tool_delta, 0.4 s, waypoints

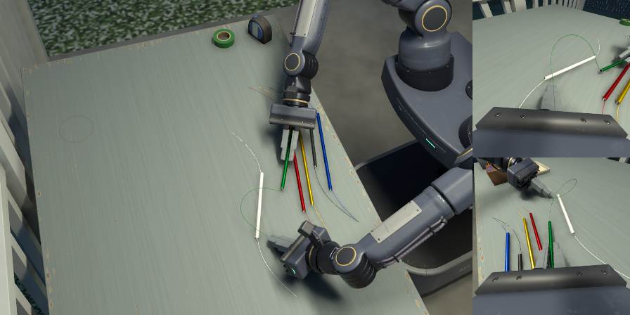R 107 1169 874, -15 58 -80, -98 0 19, 8. L 68 1181 646, -66 53 54, 64 0 77, 0. Camera 1196, -1 80 60, 100 2 0

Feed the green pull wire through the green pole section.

R552513572498500501499 L497500502500499500504
